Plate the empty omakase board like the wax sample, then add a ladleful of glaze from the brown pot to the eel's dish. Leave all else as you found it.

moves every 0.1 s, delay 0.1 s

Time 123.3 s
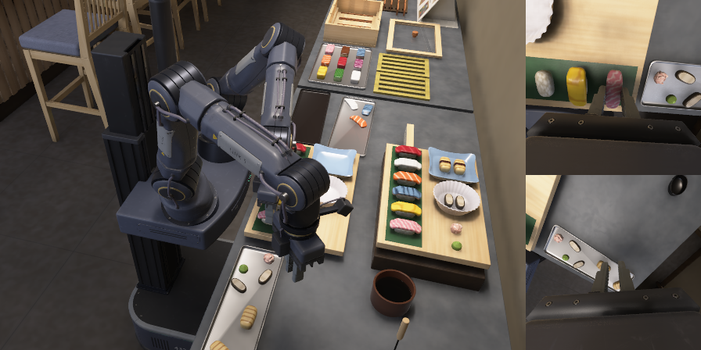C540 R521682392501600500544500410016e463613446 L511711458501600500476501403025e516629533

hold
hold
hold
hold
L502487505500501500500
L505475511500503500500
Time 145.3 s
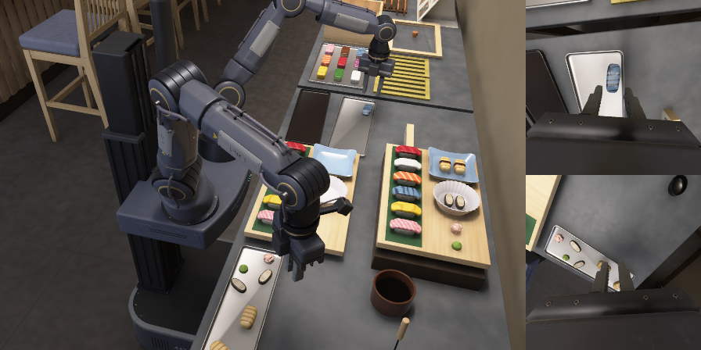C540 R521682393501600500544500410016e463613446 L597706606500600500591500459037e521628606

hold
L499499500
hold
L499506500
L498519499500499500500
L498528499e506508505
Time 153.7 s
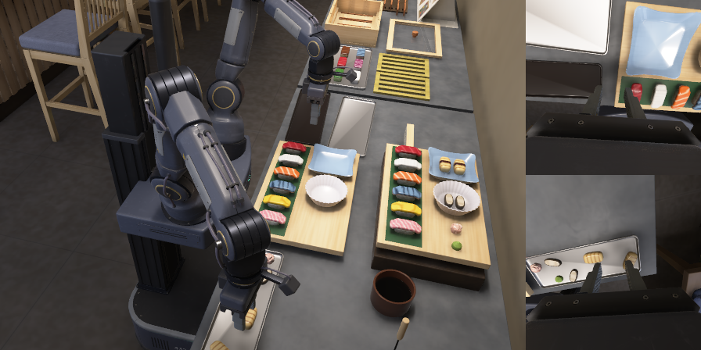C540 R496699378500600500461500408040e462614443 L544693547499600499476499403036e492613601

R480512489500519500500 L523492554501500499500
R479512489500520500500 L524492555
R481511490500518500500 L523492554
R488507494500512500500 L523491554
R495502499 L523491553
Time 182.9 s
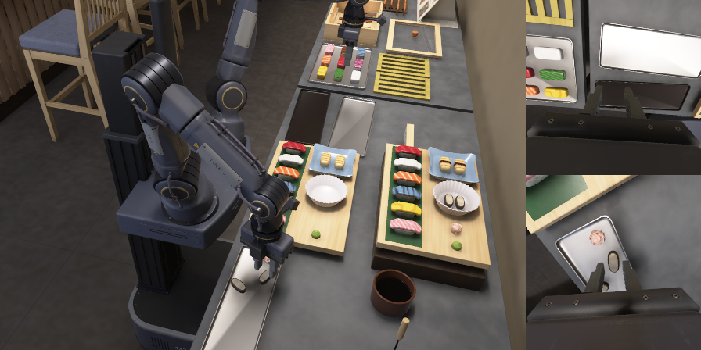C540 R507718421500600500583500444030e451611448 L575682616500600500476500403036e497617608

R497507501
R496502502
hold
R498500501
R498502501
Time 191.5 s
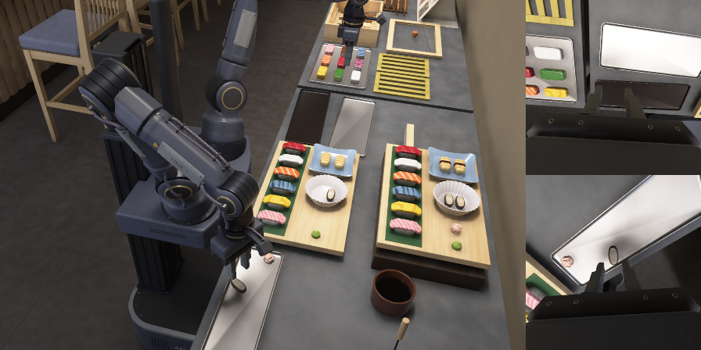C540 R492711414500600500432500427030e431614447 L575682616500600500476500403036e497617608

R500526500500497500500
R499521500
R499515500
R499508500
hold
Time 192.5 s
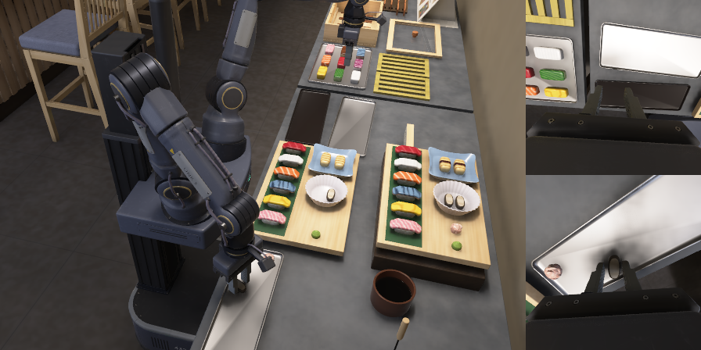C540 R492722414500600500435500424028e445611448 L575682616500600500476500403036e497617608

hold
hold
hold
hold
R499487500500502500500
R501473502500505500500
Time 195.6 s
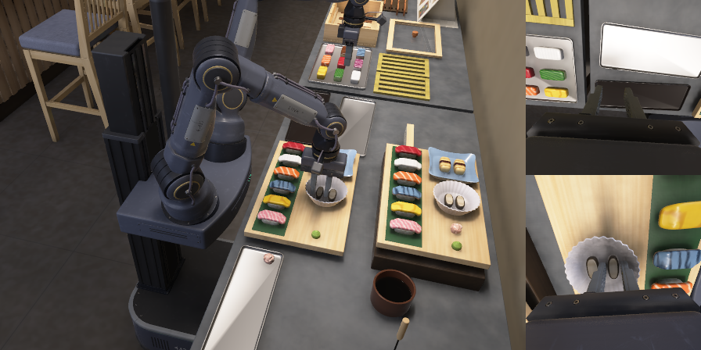C540 R543713484500600500403500524025e479611469 L575682616500600500476500403036e497617608

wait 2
R499486499
R497473497
R488471483
R478478468500500500511
R471488457
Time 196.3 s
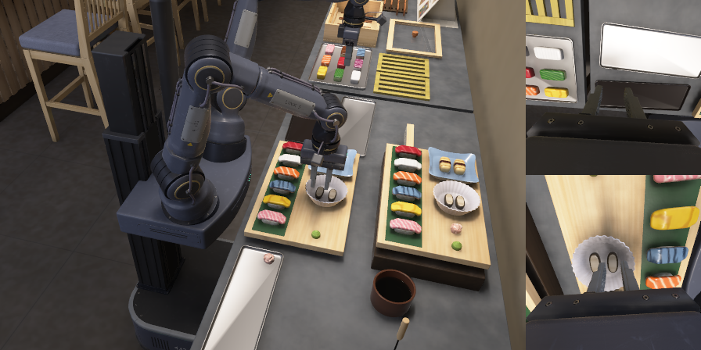C540 R542705482500600500403500523025e473610466 L575682616500600500476500403036e497617608

R469494455
R468498454
R469500456
R468502455
R468504455
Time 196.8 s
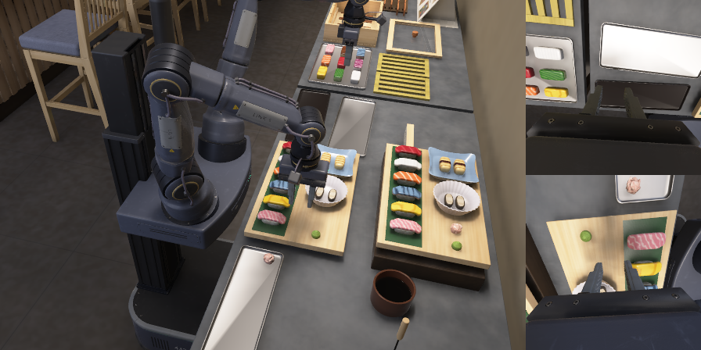C540 R527701459500600500403500524036e456609454 L575682616500600500476500403036e497617608

R470507457499501500500
R472510459
R475512464
R480511472
R488507484
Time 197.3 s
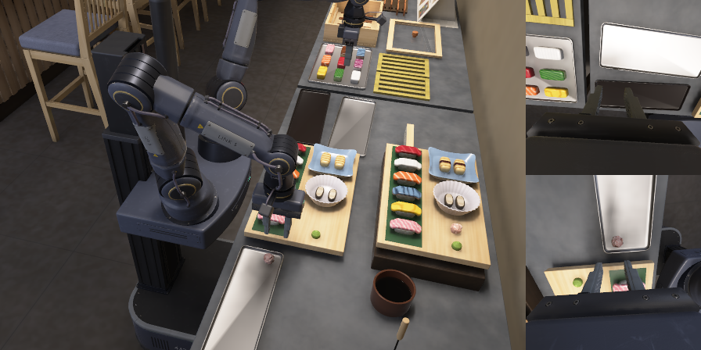C540 R513706438500600500403500524036e443611448 L575682616500600500476500403036e497617608

hold
hold
hold
hold
R498512499
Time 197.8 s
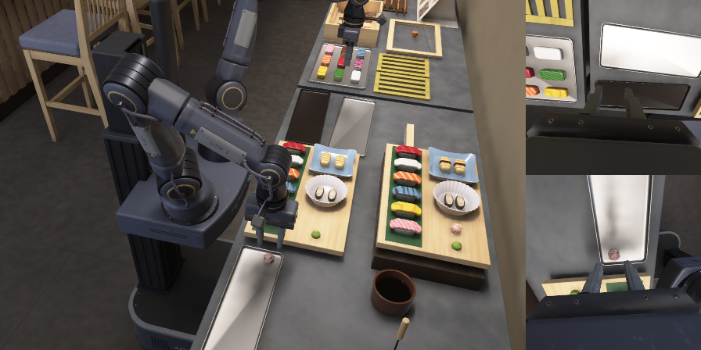C540 R510708434500600500403500524036e442612448 L575682616500600500476500403036e497617608

R497525498
R497531498
R498528499
R499521500
R499514500500500500500
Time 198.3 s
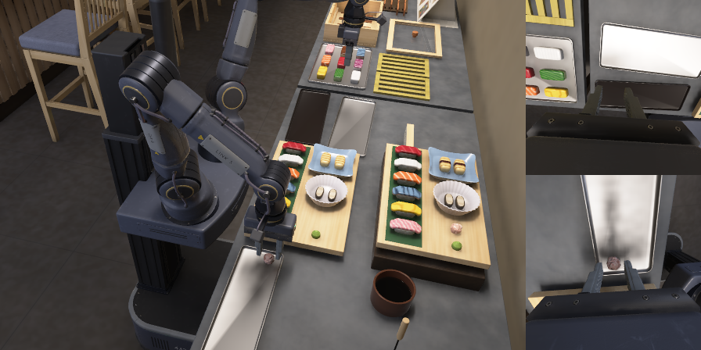C540 R509719433500600500403500524036e451611449 L575682616500600500476500403036e497617608

R499507500
R499502500
hold
R499500500500500500491
hold
hold
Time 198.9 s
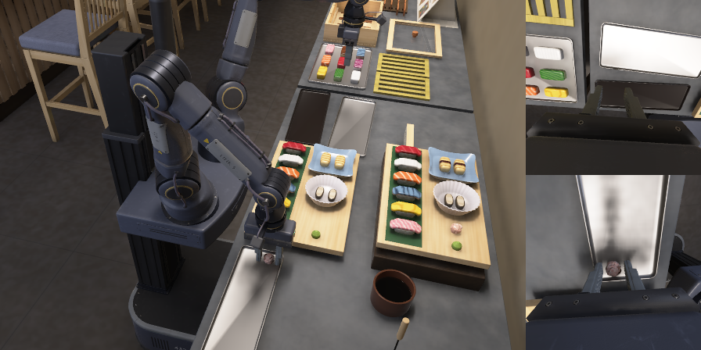C540 R509723433499600500403499524036e454610450 L575682616500600500476500403036e497617608

hold
hold
hold
R500486500
R502473502
R510462508
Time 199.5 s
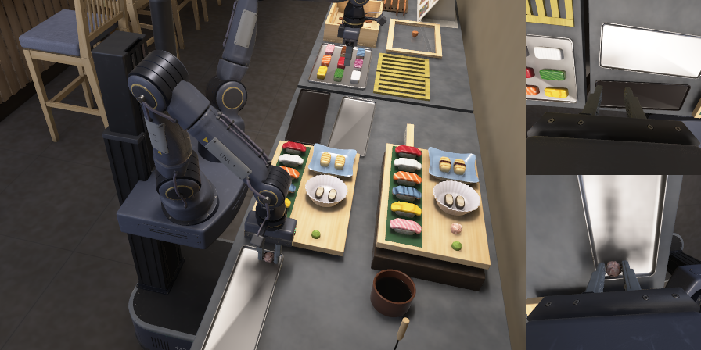C540 R510719433499600500403500524028e453610450 L575682616500600500476500403036e497617608

R519462516
R531469525
R538481532
R543492536
R543498536
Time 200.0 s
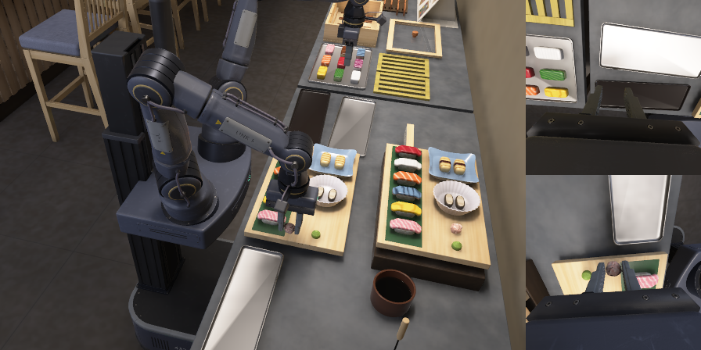C540 R523705445499600499403499524028e453610451 L575682616500600500476500403036e497617608

R541503534e542500522
R536508529501500499500
R525514521
R514519512
R505518504
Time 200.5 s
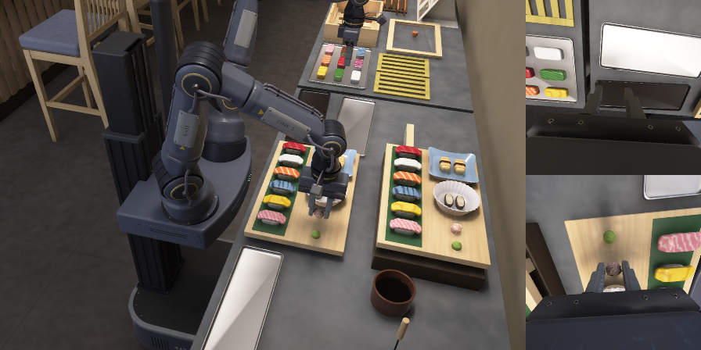C540 R541709459499600500403499524028e472611460 L575682616500600500476500403036e497617608

R501514500500500500508
R499507499
hold
R498500500
hold
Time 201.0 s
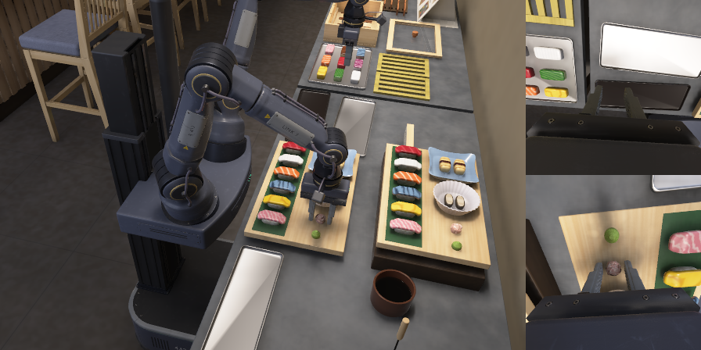C540 R542714460499600500403499524036e477612462 L575682616500600500476500403036e497617608

hold
hold
R500486498500499500500
R501473494499498500500
R506469479496496500500
R512473462492494501504
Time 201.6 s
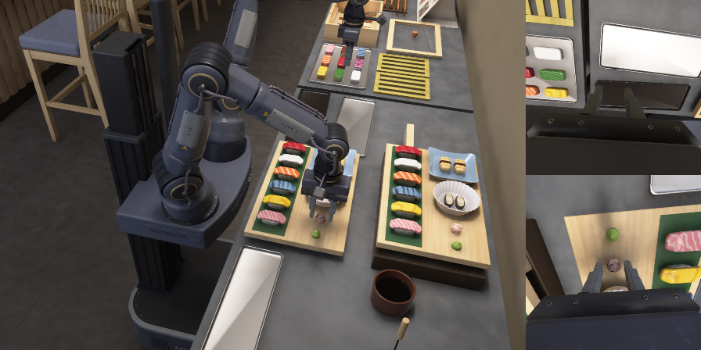C540 R542709459499600499403499523036e475611461 L575682616500600500476500403036e497617608

R516479451491493502500
R517483448490493502500
R517486446490493501500
R517487447490492501500
R517488447491492501500
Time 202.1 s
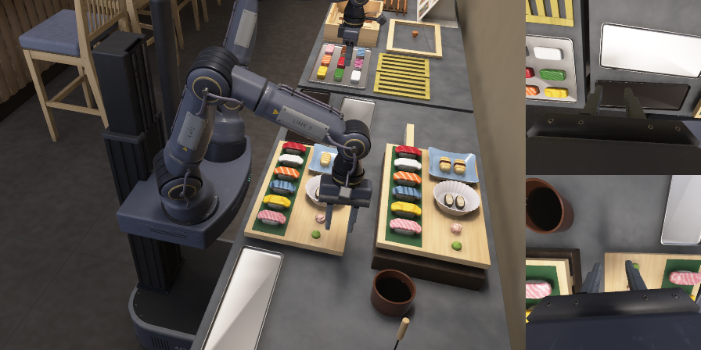C540 R550698436498599484401500512040e479613460 L575682616500600500476500403036e497617608

R518488448490493500500
R518488446490493500500
R518487447490492499500
R518487447490492499500
R519487447490492499500
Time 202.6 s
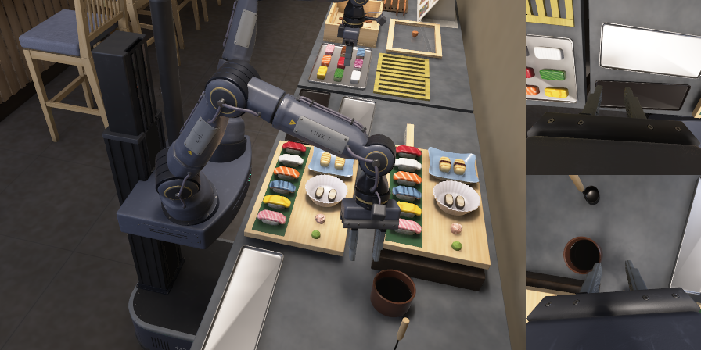C540 R560692409500595468400499498040e489618456 L575682616500600500476500403036e497617608

R518488449490493499500
R517488451491493499500
R515489456492494498500
R513491464493495498500
R507494479
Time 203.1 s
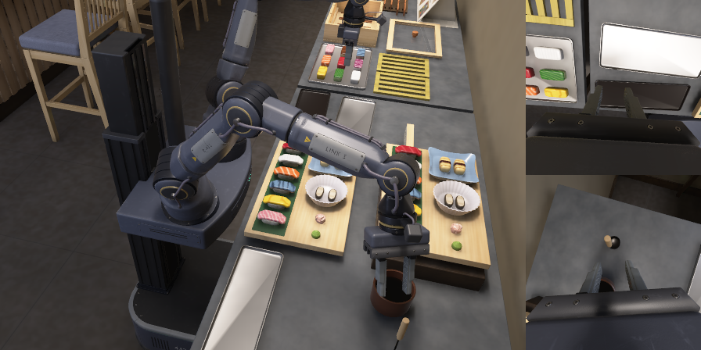C540 R570686384506589454401499486040e498626449 L575682616500600500476500403036e497617608

hold
hold
hold
R500512494499499500500
R501524489
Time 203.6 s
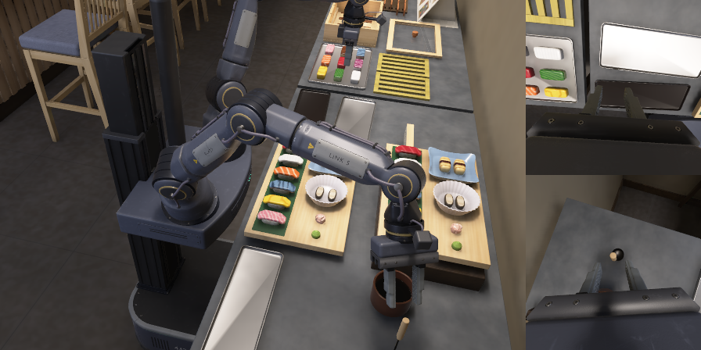C540 R572685379508587451401500483040e500628448 L575682616500600500476500403036e497617608

R501530485
R502526485
R501522487
R501517490
R500509495
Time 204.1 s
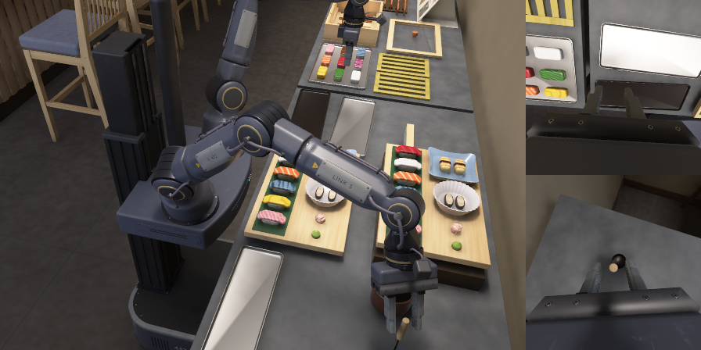C540 R573698372508587451402500483040e504633444 L575682616500600500476500403036e497617608

hold
hold
R498499500500500500460
hold
hold
hold
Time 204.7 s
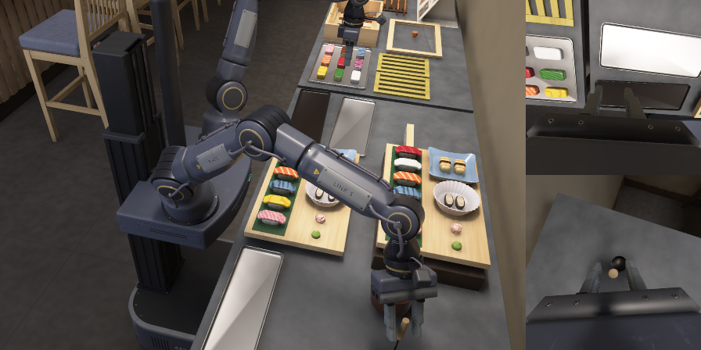C540 R573700371508587451402499482040e504634443 L575682616500600500476500403036e497617608

hold
hold
hold
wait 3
R499487501
R499475502500501500500
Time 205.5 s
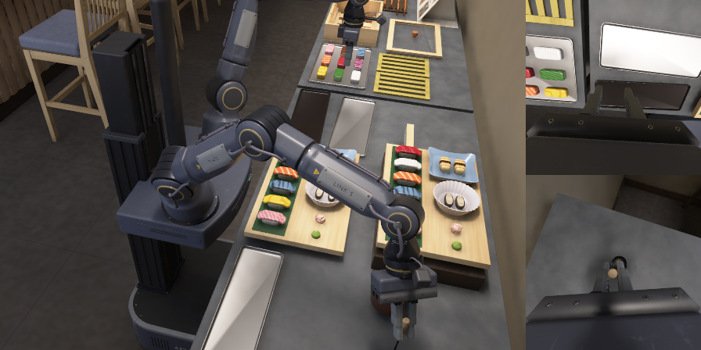C540 R573700371508587451402500482012e504634443 L575682616500600500476500403036e497617608

R500464506500502499500
R502462512500504499500
R504465521500504500500
R506471530500504501500
R507482537500503500500
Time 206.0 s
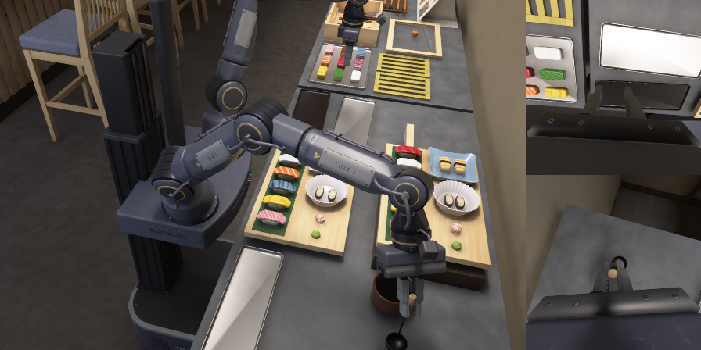C540 R574684375507587450401500487012e503632446 L575682616500600500476500403036e497617608

R508489541500504500500
R508496542500504500500
R508500542500504500500
R508505541500504500500
R507511539500503500500
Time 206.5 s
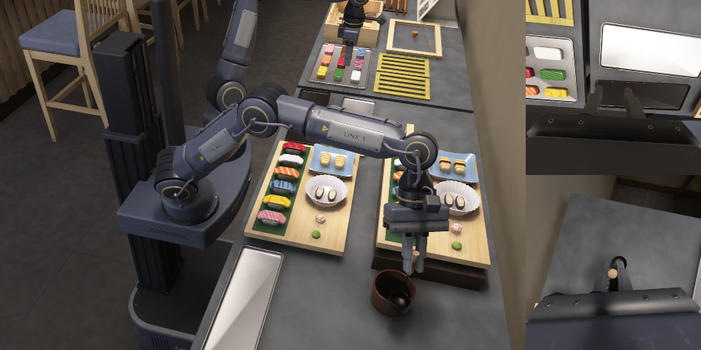C540 R578680396503586450400500493012e504629456 L575682616500600500476500403036e497617608

R505521527500502500500
R502530514500502500500
R500532504501501500500
R499529501
R498519500
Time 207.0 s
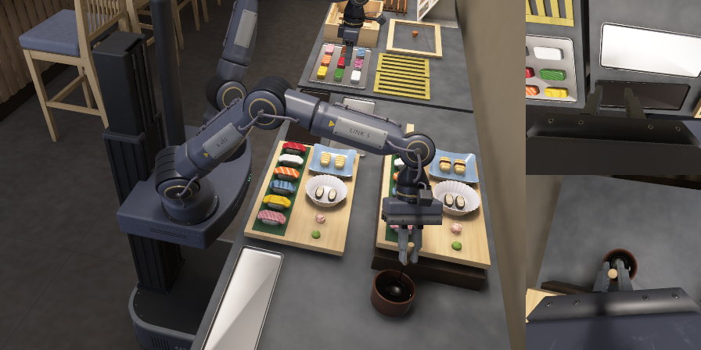C540 R581691408501586450400500497012e507629463 L575682616500600500476500403036e497617608

R498513500
R499506500
R499502499
R499498498502500500500
R499494496504500500500
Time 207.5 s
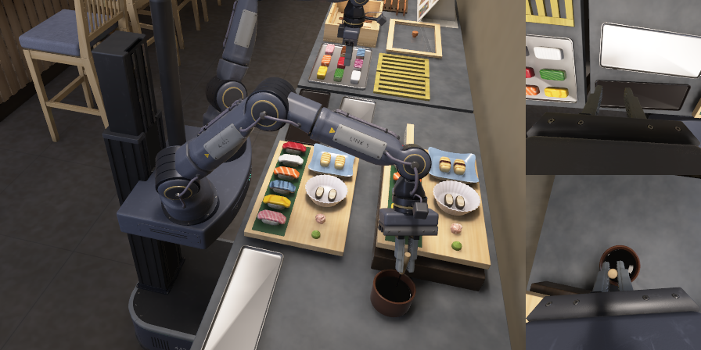C540 R581697408501587450400500497012e508630463 L575682616500600500476500403036e497617608

R499491494506500500500
R499488494506500500500
R499486496505500500500
R499485497503500500500
R499485498
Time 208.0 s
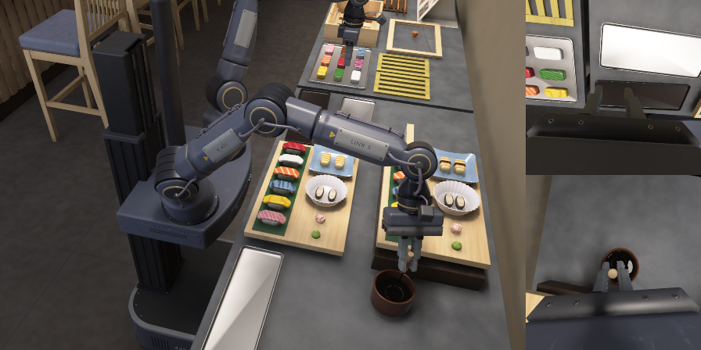C540 R581693406501591458400500497012e507631458 L575682616500600500476500403036e497617608

R499485499
R498485500
R499485500
R499487500
R499489500
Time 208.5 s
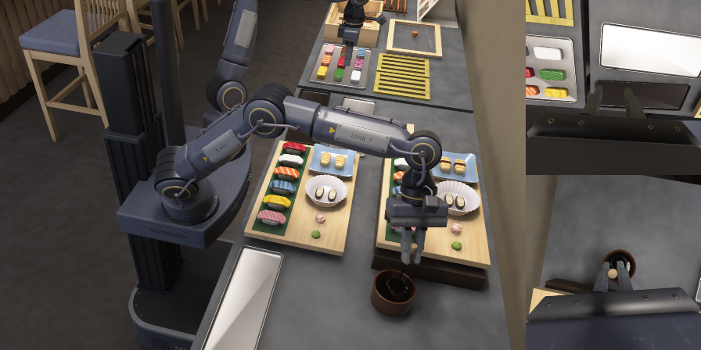C540 R581686405501591459400500497012e507631457 L575682616500600500476500403036e497617608

R498491500
R499492500
R499494502497500500500
R499496504495500500500
R498497506493500499500
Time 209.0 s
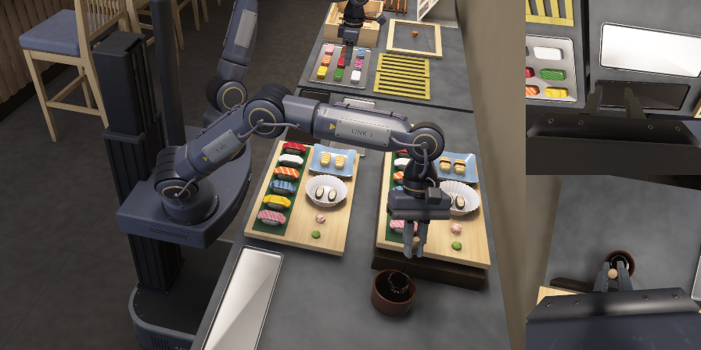C540 R581682405501591458400500497012e507630458 L575682616500600500476500403036e497617608

R498497506493500499500
R499498504495500500500
R499499501
hold
hold
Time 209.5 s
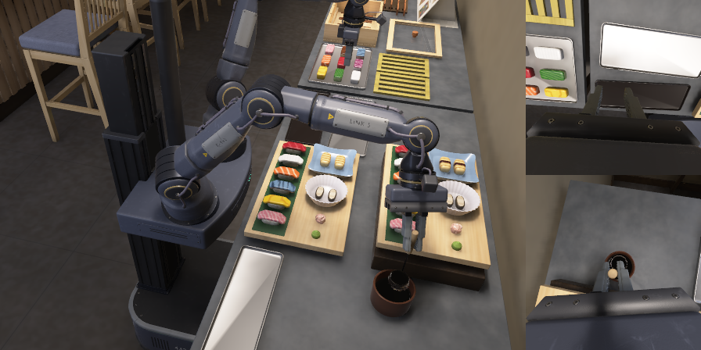C540 R581681408501586450400500497012e506628462 L575682616500600500476500403036e497617608

hold
hold
hold
hold
hold
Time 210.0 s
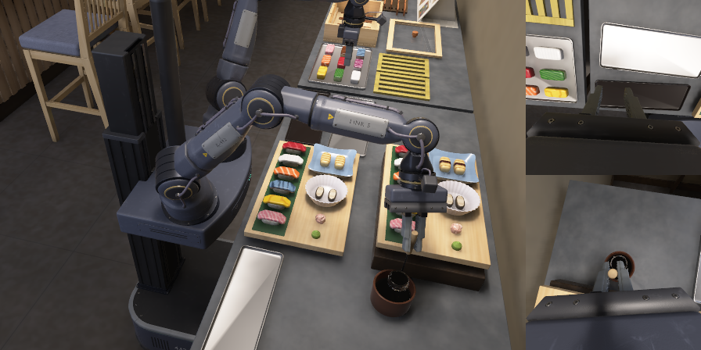C540 R581681408501586450400500497012e506628462 L575682616500600500476500403036e497617608

hold
hold
hold
hold
hold
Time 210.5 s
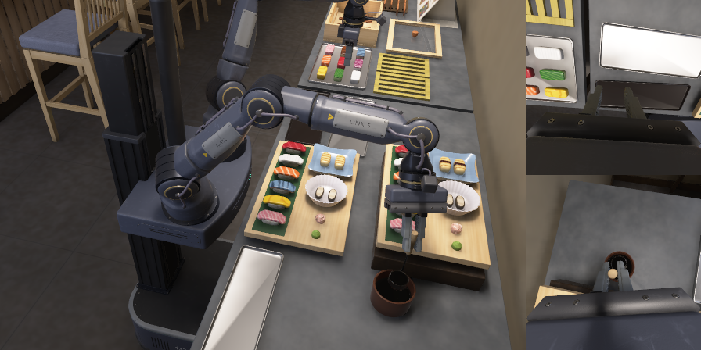C540 R581681408501586450400500497012e506628462 L575682616500600500476500403036e497617608

hold
hold
R498497503
R498494508
R496489513
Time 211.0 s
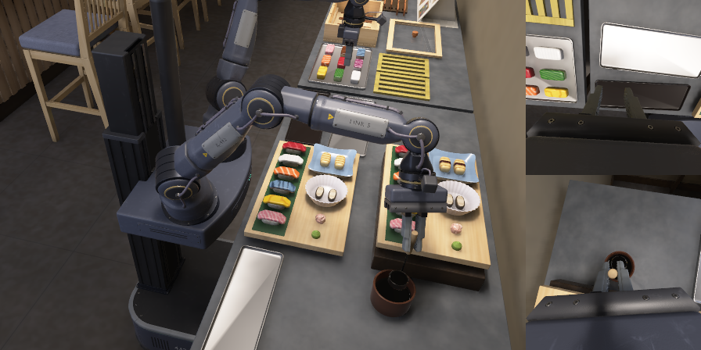C540 R581681408501586450400500497012e506628463 L575682616500600500476500403036e497617608

R495486517
R495483522
R494481526
R493479531
R492478533
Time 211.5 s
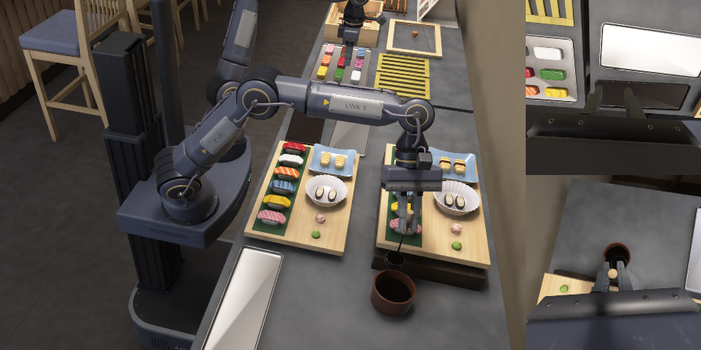C540 R579674418501586450400500497012e502624467 L575682616500600500476500403036e497617608

R492479535
R492481536
R492483537
R492484537
R491486537
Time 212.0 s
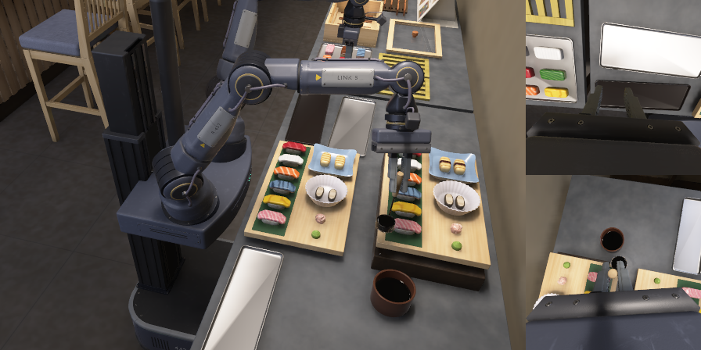C540 R576664436501586450400500497012e497620474 L575682616500600500476500403036e497617608

R491488538
R491490538
R492491539
R491494539
R491496539
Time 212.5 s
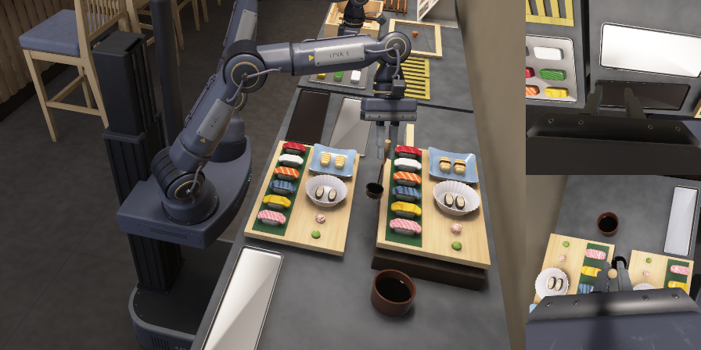C540 R572658456501586450400500497012e493618482 L575682616500600500476500403036e497617608

R491499539
R492500539
R491503539
R491504539
R491507538
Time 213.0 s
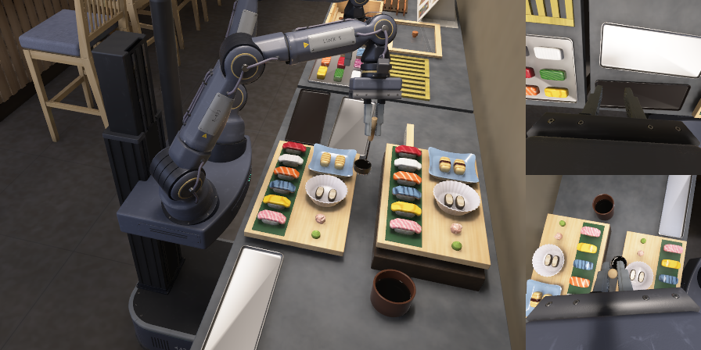C540 R568658476501586450400500497012e491618490 L575682616500600500476500403036e497617608

R491509538
R491511538
R491513537
R491515537
R492516535
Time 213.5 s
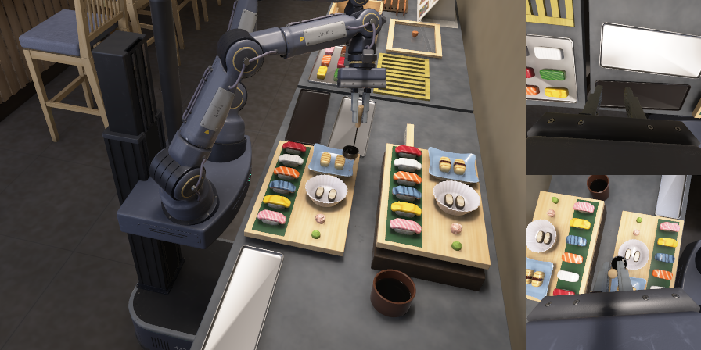C540 R564663497501586450400500497012e489619499 L575682616500600500476500403036e497617608

R492518536
R492519534
R493519531
R493518529
R494516524
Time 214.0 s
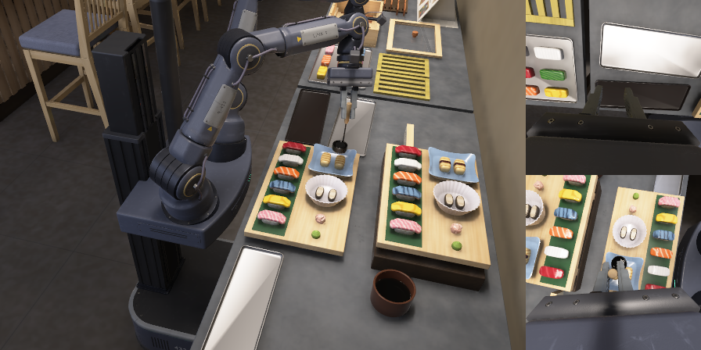C540 R560672515501586449400500497012e490623508 L575682616500600500476500403036e497617608

R495514519
R496510514
R497507510
R497503505
hold
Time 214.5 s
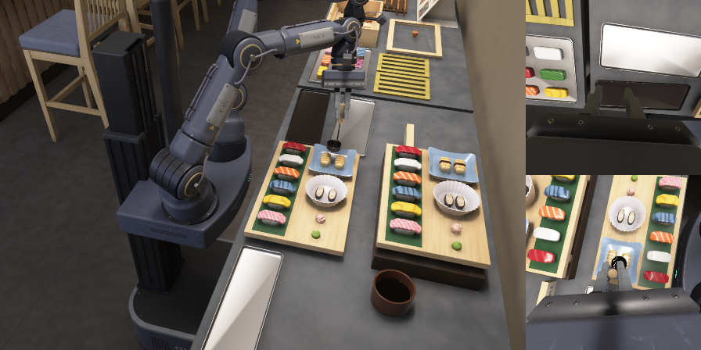C540 R558679524501586449400500497012e490626514 L575682616500600500476500403036e497617608

hold
R499499499
hold
hold
hold
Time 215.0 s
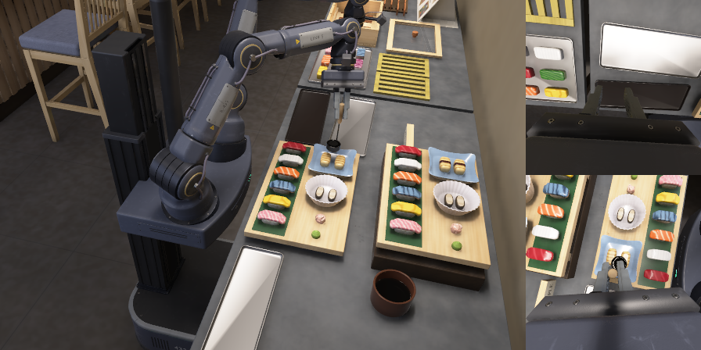C540 R558679525501586450400500497012e490626514 L575682616500600500476500403036e497617608

hold
hold
hold
hold
hold
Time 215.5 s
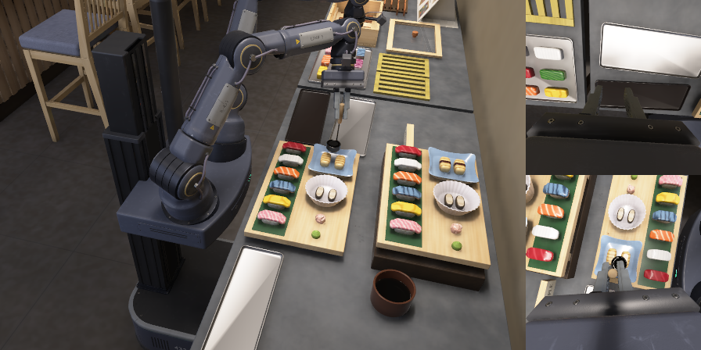C540 R558679525501586450400500497012e490626514 L575682616500600500476500403036e497617608

hold
hold
hold
hold
hold
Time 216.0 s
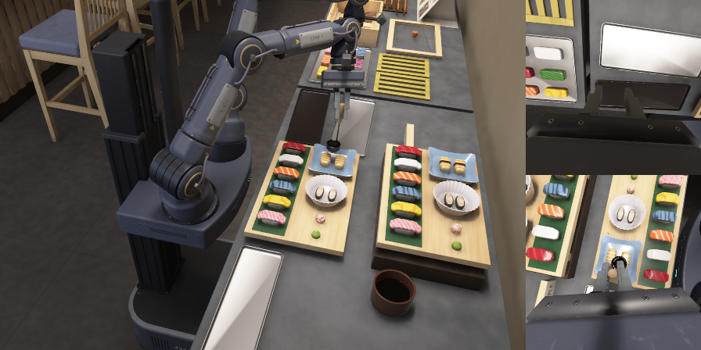C540 R558679525501586450400500497012e490626514 L575682616500600500476500403036e497617608

hold
R499499494508500500500
R499498488516500500500
R499497483521500500500
R499499484521500500500
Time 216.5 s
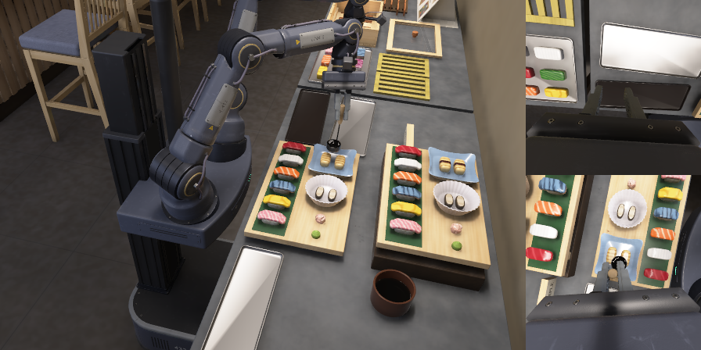C540 R558679523501591459400500497012e489623508 L575682616500600500476500403036e497617608

R499500485520500501500
R499501485519500501500
R499502485519500500500
R499503484520500500500
R499504484521500500500
